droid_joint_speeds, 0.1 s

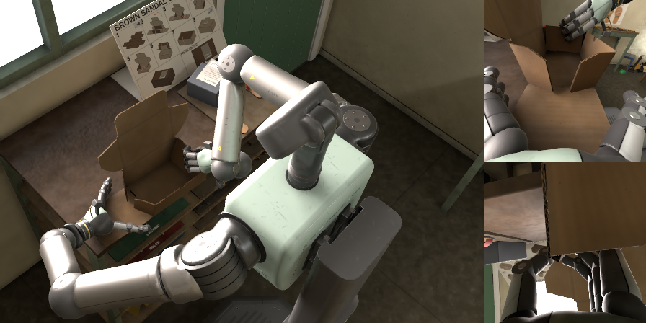R joints 93 -1 -146 121 -85 -68 153, 500 -133 918, 81 -1 -58, 7 99 9, 11, tips 0 -18 145, 23 18 147, 0 11 147, -23 0 141. L joints 52 42 -88 64 -28 61 117, 517 111 878, -8 -98 -19, -100 8 0, 126, tips 0 98 129, 23 -98 132, 0 -96 132, -23 -97 132. Torso joints 811. Base. Camera -224 608 2348, 34 -47 -81, -74 -67 8

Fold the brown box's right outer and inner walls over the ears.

[0.00, 0.00, 0.00, 0.00, 0.00, 0.00, 0.00, 1.00, 0.000, 0.000, 0.000, 0.000, 0.000, 0.000, 0.000, 0.000, 0.000, 0.000, 0.000, 0.000, -0.04, -0.05, 0.04, 0.04, 0.01, -0.09, 0.02, 0.00, 0.000, 0.000, 0.000, 0.000, 0.000, 0.000, 0.000, 0.000, 0.000, 0.000, 0.000, 0.000, 0.000, 0.000, 0.000, 0.00]
